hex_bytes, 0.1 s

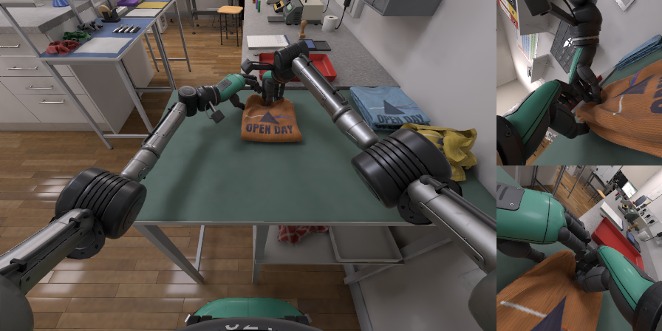R 68 392 598, 0 100 3, -15 -3 99, 0, tips 16 45 123, 24 56 126, 4 53 125, -13 49 122, -27 51 109. L 12 377 599, 56 70 43, -56 71 -43, 47, tips 15 -16 124, 21 -78 125, 4 -77 125, -12 -78 122, -28 -80 109. Base. Head 0 45. Camera 1314, 0 78 63, 100 0 0

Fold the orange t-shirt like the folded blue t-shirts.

7FC819801800800800FFF7F97C781F8078218127F781380680081B8007F381A80080080080080080080083F800800800800800800800800800800800800800800800800800800800800
